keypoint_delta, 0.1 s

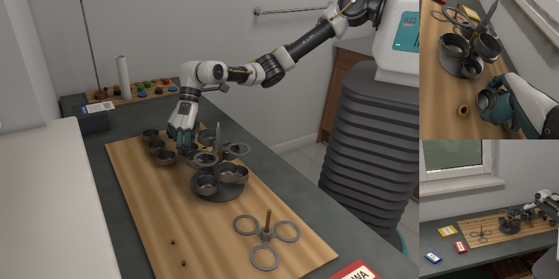R -65 487 755, 0 100 0, -28 0 -96, 46, tips 14 16 124, 25 78 126, 6 77 125, -10 40 62, -21 40 55. Base. Camera 1320, 0 52 85, 100 0 0

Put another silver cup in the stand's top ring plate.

R492468485497500484509500512t502515497i498491498m500494499r500500497l500500499 B500500500
